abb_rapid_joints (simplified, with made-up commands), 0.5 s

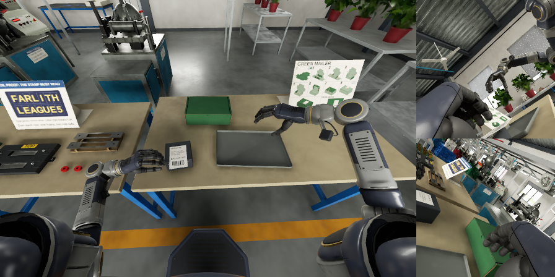R joints 68 59 -60 91 103 -75 -48, 503 -231 982, 21 36 -91, 46 78 42, 73, tips 15 3 125, 21 91 126, 4 91 125, -13 92 122, -27 89 109. L joints 84 27 -68 75 123 -100 -93, 389 199 867, 16 -86 -48, -9 47 -88, 27, tips 15 -26 124, 21 -68 125, 4 -68 125, -13 -69 122, -27 -70 109. Torso joints 522. Base. Head 0 50. Camera 110 0 1379, 64 0 -77, 0 -100 0
T_ROB_R: MoveAbsJ [68.0,59.1,-59.8,91.5,102.9,-74.6,-48.0], v10, fine, tool0;
T_ROB_R: g_MoveTo 72.9;
T_ROB_R: Set_thumb [15.0,3.0,124.7];
T_ROB_R: Set_index [20.9,91.0,125.7];
T_ROB_R: Set_middle [4.3,90.7,125.2];
T_ROB_R: Set_ring [-12.9,91.9,121.8];
T_ROB_R: Set_little [-26.7,89.3,109.1];
T_ROB_L: MoveAbsJ [84.3,26.5,-68.4,75.0,122.6,-100.1,-92.7], v10, fine, tool0;
T_ROB_L: g_MoveTo 27.0;
T_ROB_L: Set_thumb [14.6,-26.0,124.0];
T_ROB_L: Set_index [21.1,-67.8,125.3];
T_ROB_L: Set_middle [3.8,-68.4,125.1];
T_ROB_L: Set_ring [-12.8,-68.5,121.6];
T_ROB_L: Set_little [-27.3,-70.3,109.3];
Set_torso [521.8];
Set_base [0.0,0.0,0.0];
Set_head [0.1,50.0];

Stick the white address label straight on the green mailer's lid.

T_ROB_R: g_MoveTo 73.2;
T_ROB_R: Set_thumb [15.1,2.7,124.7];
T_ROB_R: Set_index [20.9,91.2,125.5];
T_ROB_R: Set_middle [4.3,90.8,125.1];
T_ROB_R: Set_ring [-12.9,91.8,121.8];
T_ROB_R: Set_little [-27.6,92.6,107.5];
T_ROB_L: MoveAbsJ [83.7,25.6,-68.9,73.9,122.0,-100.6,-94.1], v30, fine, tool0;
T_ROB_L: g_MoveTo 27.1;
T_ROB_L: Set_thumb [14.5,-25.8,124.1];
T_ROB_L: Set_middle [4.3,-68.1,125.2];
T_ROB_L: Set_little [-27.3,-70.2,109.3];
Set_head [0.1,49.9];
